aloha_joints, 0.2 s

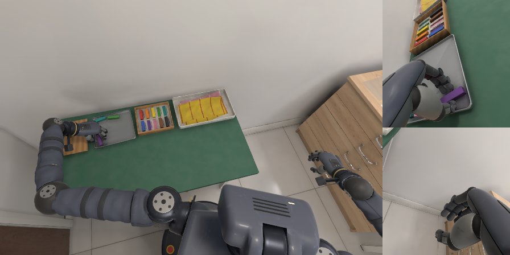R joints 86 91 -82 137 -115 53 -140, 442 -300 111, 17 4 -99, 95 25 17, 25, tips 15 27 125, 21 67 125, 4 67 125, -12 67 121, -28 69 109. L joints 79 107 -94 70 136 -74 -90, 285 670 21, 0 0 -100, -74 67 0, 19, tips 15 -30 125, 24 -64 125, 6 -64 125, -10 -40 66, -21 -39 60. Torso joints 529. Base. Camera 20 145 924, 46 11 -88, 30 -95 3
[1.374, 1.868, -1.644, 1.214, 2.380, -1.295, -1.578, 0.20, 0.015, -0.030, 0.125, 0.024, -0.064, 0.125, 0.006, -0.064, 0.125, -0.010, -0.040, 0.066, -0.021, -0.039, 0.060, 1.496, 1.594, -1.429, 2.386, -2.007, 0.934, -2.452, 0.26, 0.015, 0.027, 0.125, 0.021, 0.067, 0.125, 0.004, 0.067, 0.125, -0.012, 0.067, 0.121, -0.028, 0.069, 0.109, 0.529, 0.000, 0.000, 0.000]

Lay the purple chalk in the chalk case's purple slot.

[1.374, 1.868, -1.644, 1.214, 2.380, -1.295, -1.578, 0.09, 0.015, -0.036, 0.125, 0.024, -0.059, 0.125, 0.006, -0.059, 0.125, -0.010, -0.040, 0.065, -0.021, -0.039, 0.059, 1.495, 1.594, -1.429, 2.386, -2.007, 0.934, -2.452, 0.26, 0.015, 0.026, 0.124, 0.021, 0.067, 0.125, 0.004, 0.067, 0.125, -0.012, 0.067, 0.121, -0.028, 0.069, 0.109, 0.529, 0.000, 0.000, 0.000]
